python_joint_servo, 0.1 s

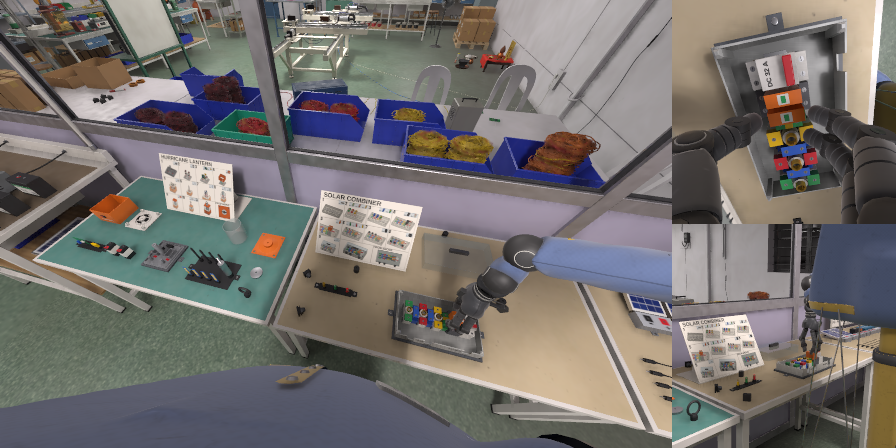R joints 82 60 -117 126 -63 -21 -14, 486 -331 96, -3 3 -100, -97 25 4, 51, tips 0 -38 177, 15 37 178, -15 35 178. Torso joints 844. Base. Camera 131 10 906, 62 16 -77, 24 -97 -1
arm.servo_j([1.429, 1.052, -2.043, 2.198, -1.094, -0.358, -0.253])
arm.gripper.move(0.051)
arm.move_thumb(0.000, -0.038, 0.177)
arm.move_index(0.015, 0.037, 0.178)
arm.move_middle(-0.015, 0.035, 0.178)
torso.move(0.844)
base.move(0.000, 0.000, 0.000)

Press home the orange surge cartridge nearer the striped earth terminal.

arm.servo_j([1.443, 1.057, -2.042, 2.227, -1.119, -0.362, -0.264])
arm.gripper.move(0.052)
arm.move_thumb(0.000, -0.037, 0.176)
arm.move_index(0.015, 0.037, 0.179)
arm.move_middle(-0.015, 0.036, 0.178)
